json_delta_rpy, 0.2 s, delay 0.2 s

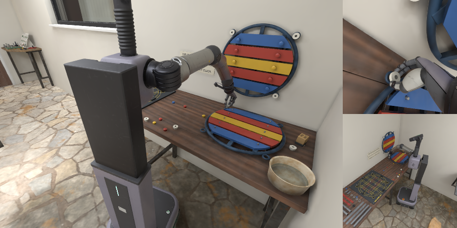R 598 -372 48, -16 12 -98, 78 -60 -19, 23, tips 13 21 104, 20 57 105, 5 56 105, -9 36 47. Base. Camera -509 -429 594, 79 35 -51, 40 -92 0

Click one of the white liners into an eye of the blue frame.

{"arm": {"position": {"x": 1.0, "y": -0.5, "z": -3.0}, "grip": 0.10}}
